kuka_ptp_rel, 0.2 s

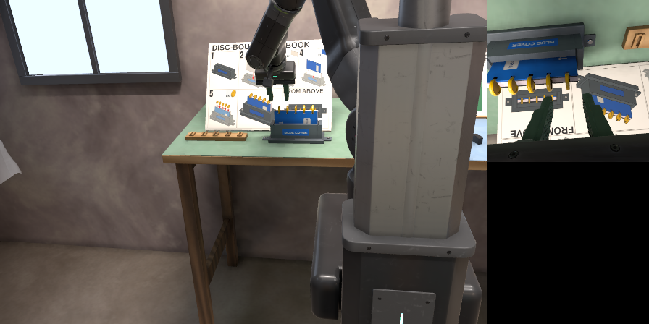R joints -38 43 92 -41 27 72, 602 271 142, 49 0 -87, 0 100 0, 36. Torso joints 464. Base. Camera -708 87 551, 88 21 -42, 20 -98 -7

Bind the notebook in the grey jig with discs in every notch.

PTP_REL {A1 0.60, A2 -3.98, A3 1.90, A4 4.76, A5 1.82, A6 -5.36}
GRIP(59.3)
